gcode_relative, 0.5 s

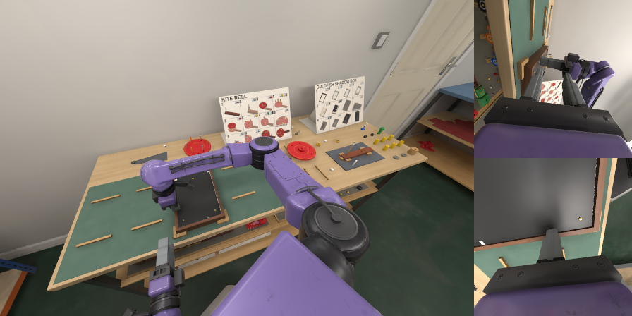R 495 -85 48, 0 1 -100, -91 41 0, 0. L 368 0 90, 90 -42 -8, 8 -3 100, 40. Base. Head -43 45. Camera 110 -55 624, 52 -48 -71, -68 -73 0

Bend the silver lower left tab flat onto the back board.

T1 G91 G1 X-4.9 Y-10.9 Z-7.3
